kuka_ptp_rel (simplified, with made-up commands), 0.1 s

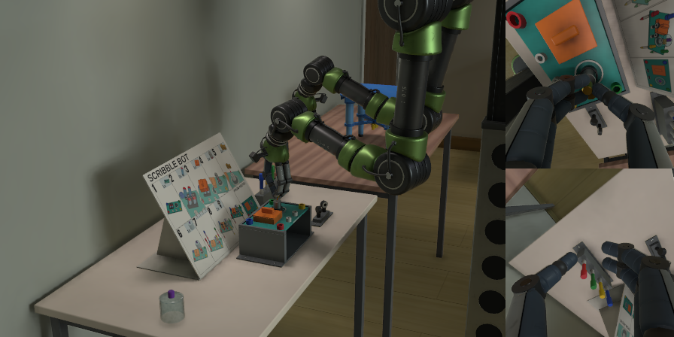R joints 6 5 110 -15 -78 -158, 539 -299 953, 0 0 -100, -87 49 0, 30, tips 0 -24 146, 12 23 146, -12 23 147. L joints -17 -4 113 8 -71 168, 469 84 907, -3 1 -100, 87 -49 -4, 2, tips 0 11 146, 12 -9 146, -12 -8 147. Torso joints 694. Base. Camera -260 1708 1579, 42 -85 -32, -90 -43 -2

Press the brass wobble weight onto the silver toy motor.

R: GRIP(29.8)
L: PTP_REL {A1 0.02, A2 -0.04, A3 -0.41, A4 0.03, A5 0.44, A6 -0.09}
L: GRIP(0.0)
